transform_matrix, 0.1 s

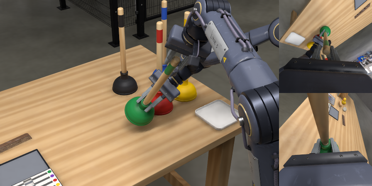R 622 48 127, 31 77 -55, 83 6 55, 31. L 471 74 360, 55 -11 -83, 72 57 40, 32. Camera -97 790 869, 59 -59 -56, -72 -69 -3
right matrix: -0.456 0.835 0.308 0.622 0.631 0.059 0.773 0.048 0.627 0.547 -0.554 0.127; gripper: 0.031
left matrix: -0.426 0.719 0.548 0.471 0.815 0.568 -0.112 0.074 -0.392 0.399 -0.829 0.360; gripper: 0.032

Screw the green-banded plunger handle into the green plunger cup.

right matrix: -0.456 0.835 0.308 0.622 0.631 0.058 0.774 0.048 0.628 0.547 -0.553 0.127; gripper: 0.022
left matrix: -0.443 0.707 0.551 0.470 0.801 0.588 -0.112 0.075 -0.403 0.391 -0.827 0.359; gripper: 0.000
